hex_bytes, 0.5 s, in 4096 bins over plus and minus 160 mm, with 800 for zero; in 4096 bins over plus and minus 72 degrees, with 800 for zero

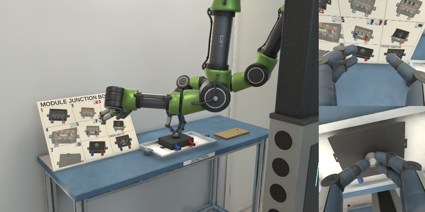R 83 500 1516, 7 100 4, 85 -8 53, 8, tips 0 -12 142, 12 13 146, -12 14 146. L -200 374 1297, -47 57 67, 82 0 57, 50, tips 0 34 146, 12 -33 146, -12 -32 147. Base. Camera 1434, 0 24 97, 100 0 0

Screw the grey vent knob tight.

8057F77FE7F77E4952FFF8008008008008008008008008008008008008008008009AA800800800800800800800800800800800800
